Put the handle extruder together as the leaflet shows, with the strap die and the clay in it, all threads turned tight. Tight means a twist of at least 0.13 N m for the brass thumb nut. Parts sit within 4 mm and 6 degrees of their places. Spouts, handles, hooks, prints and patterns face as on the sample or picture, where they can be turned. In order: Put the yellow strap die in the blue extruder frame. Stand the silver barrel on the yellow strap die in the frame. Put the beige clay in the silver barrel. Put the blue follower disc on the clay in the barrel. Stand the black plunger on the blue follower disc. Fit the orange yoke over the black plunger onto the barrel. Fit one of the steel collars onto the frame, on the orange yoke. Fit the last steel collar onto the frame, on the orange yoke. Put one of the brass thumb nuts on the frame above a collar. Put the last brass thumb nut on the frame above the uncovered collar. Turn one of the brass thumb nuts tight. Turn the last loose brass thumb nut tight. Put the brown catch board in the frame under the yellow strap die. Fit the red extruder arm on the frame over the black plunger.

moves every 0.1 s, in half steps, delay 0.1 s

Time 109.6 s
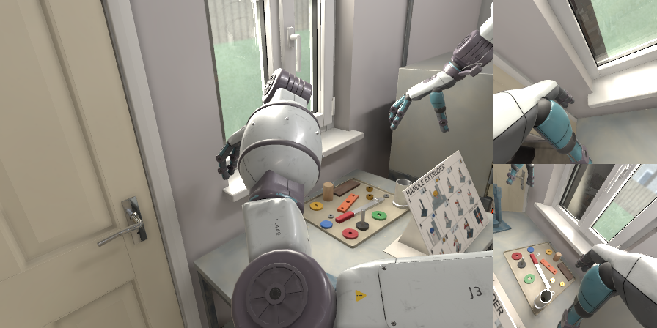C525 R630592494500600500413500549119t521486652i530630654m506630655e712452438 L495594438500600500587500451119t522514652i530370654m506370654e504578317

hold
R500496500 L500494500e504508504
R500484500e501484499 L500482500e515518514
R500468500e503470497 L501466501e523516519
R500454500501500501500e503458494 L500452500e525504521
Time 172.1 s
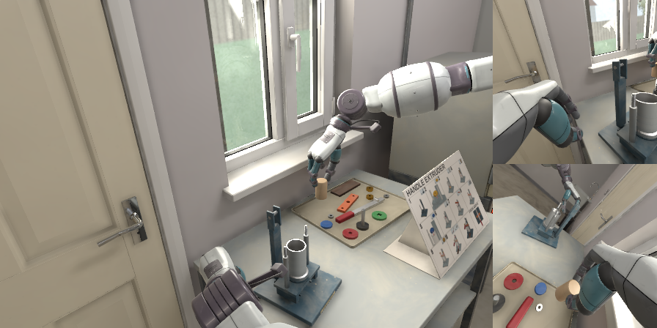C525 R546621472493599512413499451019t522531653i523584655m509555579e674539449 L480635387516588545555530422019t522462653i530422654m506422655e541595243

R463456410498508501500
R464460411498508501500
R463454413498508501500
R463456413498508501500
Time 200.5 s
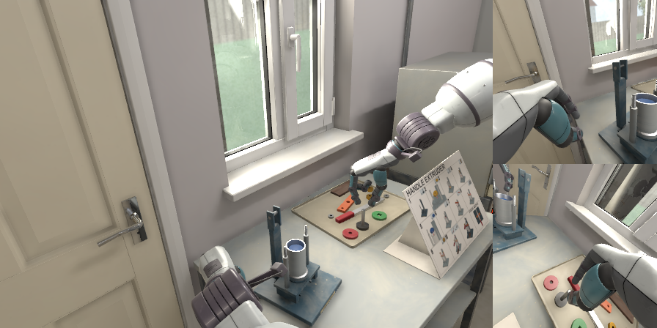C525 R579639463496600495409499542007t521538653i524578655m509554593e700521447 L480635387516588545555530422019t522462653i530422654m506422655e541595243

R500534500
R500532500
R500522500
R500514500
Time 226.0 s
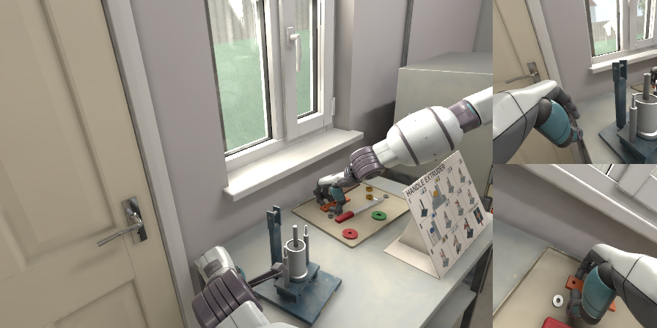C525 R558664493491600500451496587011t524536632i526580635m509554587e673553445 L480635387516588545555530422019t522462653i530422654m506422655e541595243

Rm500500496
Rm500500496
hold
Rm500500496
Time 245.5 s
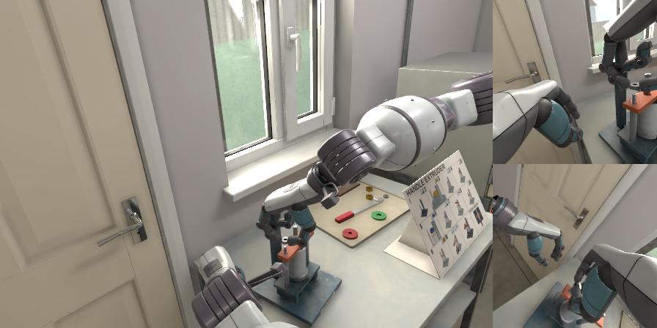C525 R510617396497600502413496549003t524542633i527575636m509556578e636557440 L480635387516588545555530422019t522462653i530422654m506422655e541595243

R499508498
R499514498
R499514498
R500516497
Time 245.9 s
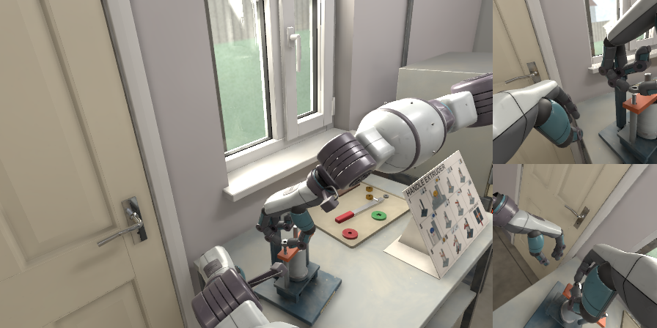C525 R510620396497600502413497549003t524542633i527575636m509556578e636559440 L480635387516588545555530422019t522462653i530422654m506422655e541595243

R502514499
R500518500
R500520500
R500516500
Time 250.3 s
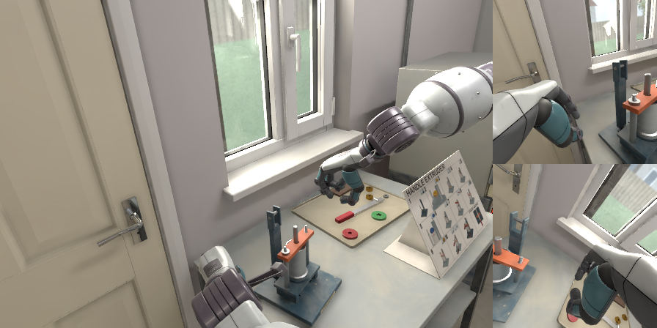C525 R557622443500600503439497579009t524537633i526579635m509554593e682536449 L480635387516588545555530422019t522462653i530422654m506422655e541595243

R568534571500520500500
R571534572500520500500
R571534572502518499500
R571534572502518499500
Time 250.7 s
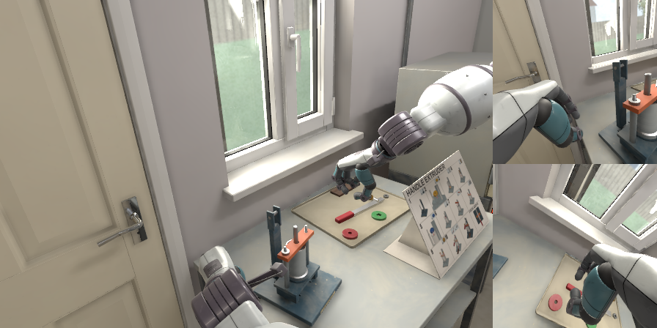C525 R572629459500600504450497587009t524537633i526579635m509554593e691530448 L480635387516588545555530422019t522462653i530422654m506422655e541595243

R569534570499518498500
R569534570499518498500
R568534571502518499500
R568534571502520499500
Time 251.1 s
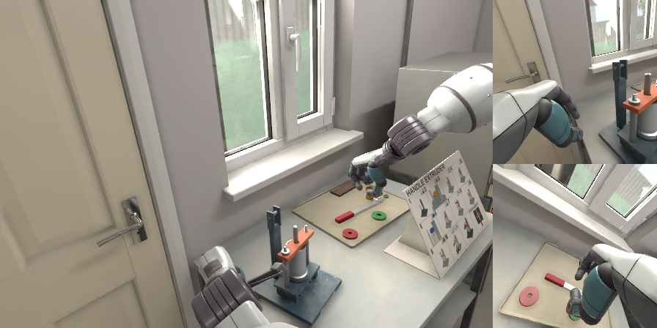C525 R585636472502600503461498592009t524537633i526579635m509554593e697525447 L480635387516588545555530422019t522462653i530422654m506422655e541595243

R571534572500520500500
R569534570500518500500
R569534570502518499500
R568534571502518499500
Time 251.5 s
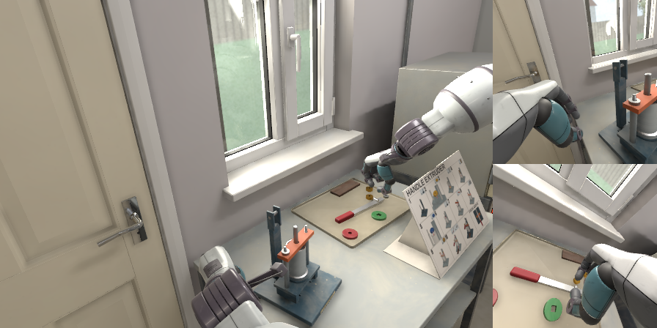C525 R600643487502600502474498597009t524537633i526579635m509554593e700522447 L480635387516588545555530422019t522462653i530422654m506422655e541595243

R567534570500518500500
R560530562500516500500
R552526551502514499500
R530524530
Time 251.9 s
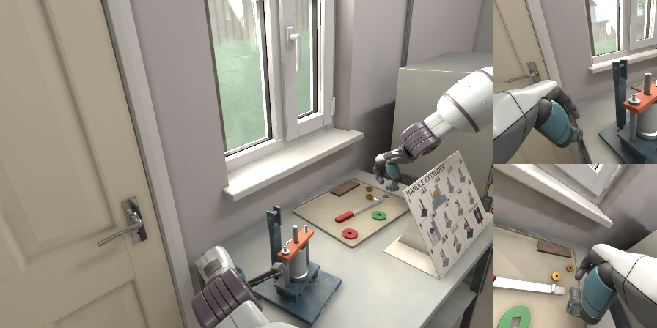C525 R614650502503600502487498599009t524537633i526579635m509554593e700522446 L480635387516588545555530422019t522462653i530422654m506422655e541595243

R511520511
R502514503
R501506502500502500500
hold
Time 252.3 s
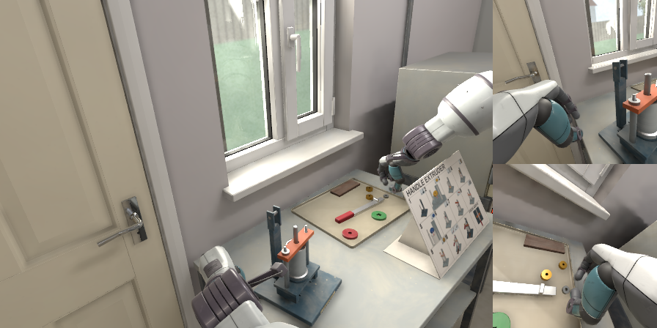C525 R616654504503600502489498599009t524537633i526579635m509554593e700524447 L480635387516588545555530422019t522462653i530422654m506422655e541595243

hold
hold
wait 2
R497504500
R494512499
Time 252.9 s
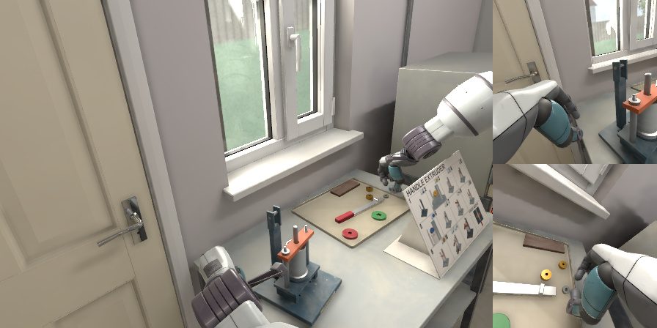C525 R616654504503600502490498599009t524537633i526579635m509554593e700524447 L480635387516588545555530422019t522462653i530422654m506422655e541595243

R490522497502500499500
R488532497
R490538497
R496536501e481520502
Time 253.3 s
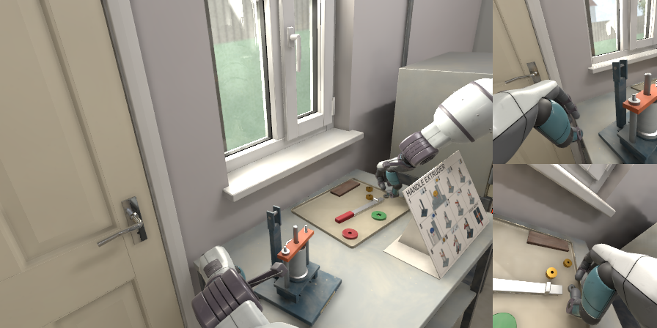C525 R614660504504600503490498599009t524537633i526579635m509554593e697530447 L480635387516588545555530422019t522462653i530422654m506422655e541595243

R500526500
R498514501
hold
hold
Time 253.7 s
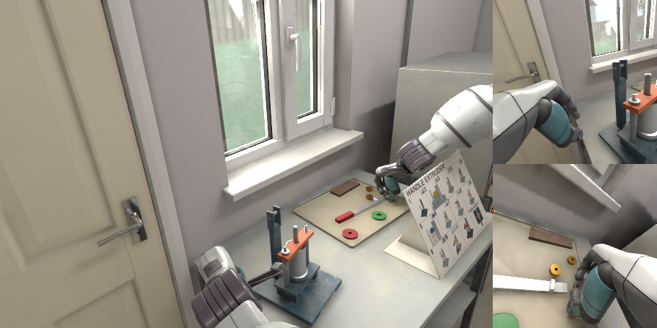C525 R614663504503600503490497599009t524537632i526579634m509554593e695531447 L480635387517588545555530422019t522462653i530422654m506422655e541595243

Rt500504501i500498501
Rt500505501i500496501
hold
Rt500503500i500496501
Rt500497500i500501501
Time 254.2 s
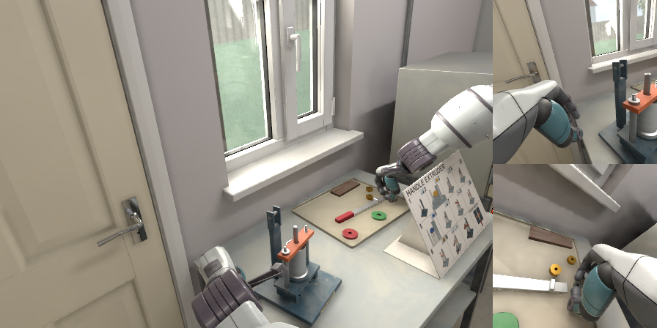C525 R614663504503600503490497599003t524542633i527576635m509554593e695531447 L480635387516588545555530422019t522462653i530422654m506422655e541595243

Rt500501499i500498499m500500499
Rt501505497i501494497m500499496
R500508497t501509497i501492497
Rt501508497m500500496
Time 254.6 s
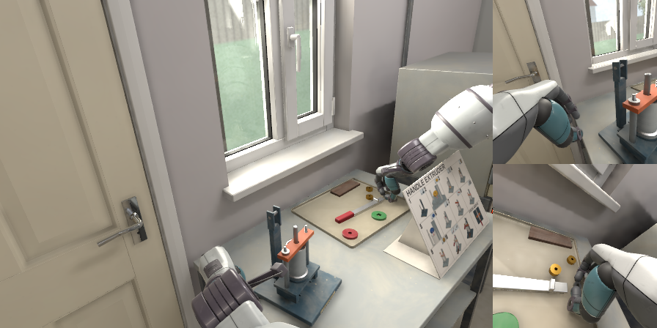C525 R614664504503600503490497599002t524542632i527575634m509554590e695531447 L480635387516588545555530422019t522462653i530422654m506422655e541595243

Rt501509497i501492497m500500496
Rm500500496
Rm500500496
Rm500500496
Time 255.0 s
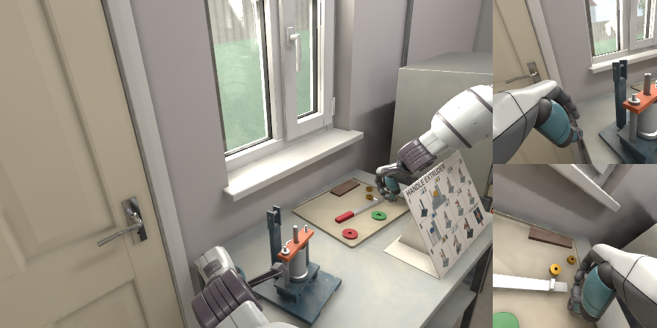C525 R614664504503600503490497599002t524542632i527575634m509554585e695531447 L480635387516588545555530422019t522462653i530422654m506422655e541595243

hold
R500506497m500500496
R500504497
R499502498
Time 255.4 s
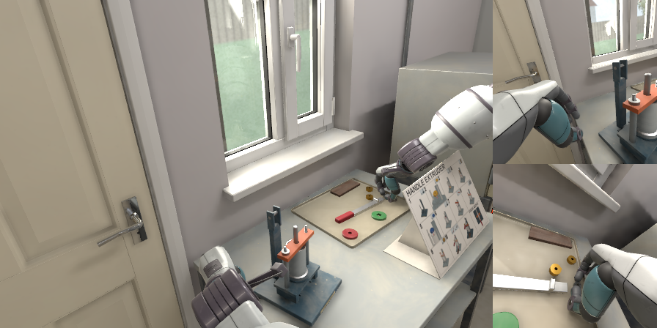C525 R614664504503600503490497599002t524542632i527575634m509554580e695531447 L480635387516588545555530422019t522462653i530422654m506422655e541595243

R499500498i502491497m500502499
R500498497
R500490497
R500482500t501510496i501490495
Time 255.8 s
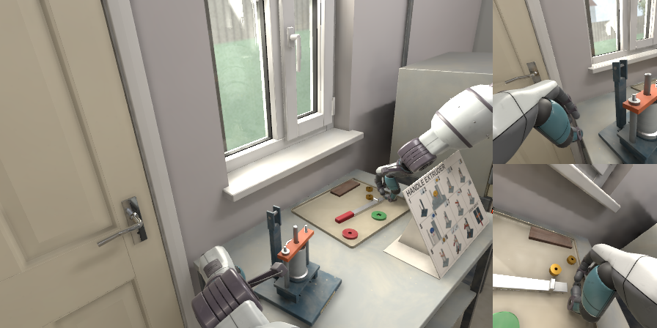C525 R614663504503600503490497599003t524542632i527574635m509556579e695531447 L480635387516588545555530422019t522462653i530422654m506422655e541595243

R490468493500498500500
R476458476500494500500
R457454457500490500500
R440460438500484500500
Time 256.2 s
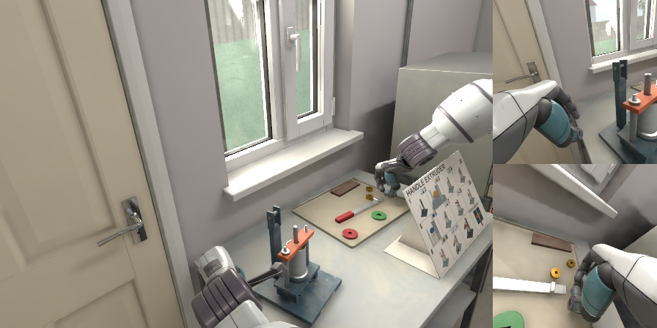C525 R611656501503600503487497599003t524542633i527574635m509556579e697527447 L480635387516588545555530422019t522462653i530422654m506422655e541595243

R431466430499482498500
R428468427499482498500
R428468427498482501500
R428466427498482501500
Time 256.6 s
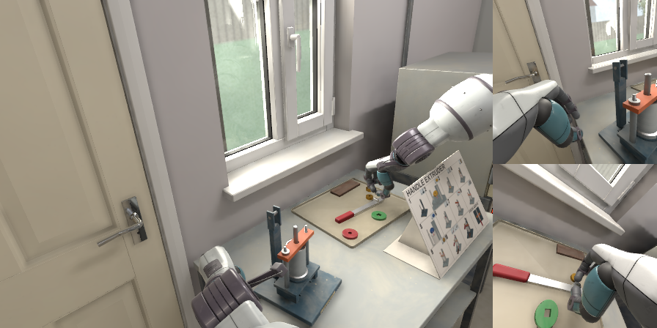C525 R596648486503600504474497597003t524542633i527574635m509556579e695528447 L480635387516588545555530422019t522462653i530422654m506422655e541595243

R428466427500482500500
R428468427500480500500
R427468428498480501500
R428466429497482500500
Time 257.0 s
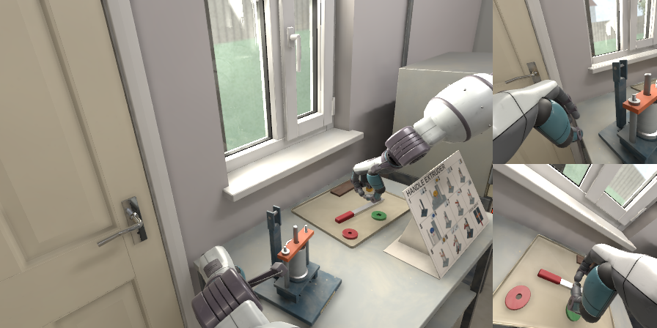C525 R578640468502600504459497591003t524542633i527574635m509556579e691532448 L480635387516588545555530422019t522462653i530422654m506422655e541595243

R428466427499482498500e464518505
R428468427500482500500
R427466428498482501500
R429466428498482501500
